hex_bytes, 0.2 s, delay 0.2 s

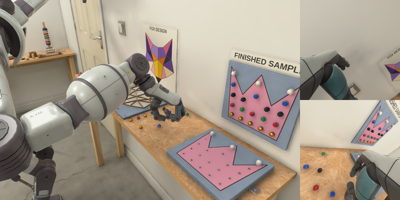R 57 455 700, 0 100 -1, 98 -1 -21, 7, tips 24 39 133, 26 78 136, 9 54 93. L -284 0 1247, 30 93 19, -84 36 -42, 119, tips 22 14 152, 30 -130 154, 6 -130 154. Base. Camera 1346, -1 46 89, 100 3 0

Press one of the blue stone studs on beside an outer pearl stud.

84C773821800800800F0F800800800800800800800800800800800800800800800000800800800800800800800800800800800800
